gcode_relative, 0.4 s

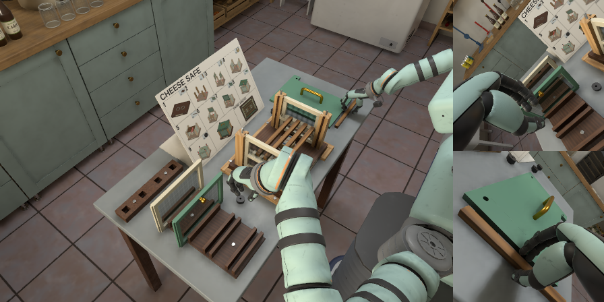R 446 -422 22, 1 0 -100, 100 0 1, 22, tips 12 22 104, 20 57 105, 6 57 105. L 457 301 277, 0 0 -100, -100 0 0, 18, tips 12 -24 105, 20 -55 105, 5 -55 105. Base. Camera 231 660 917, 40 -52 -76, -79 -61 0

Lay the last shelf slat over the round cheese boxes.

T1 G91 G1 X-5.9 Y0.1 Z-2.1 A0.0 B0.0 C0.0 S22.3
T2 G91 G1 X0.0 Y0.0 Z0.0 A0.0 B0.0 C0.0 S18.1
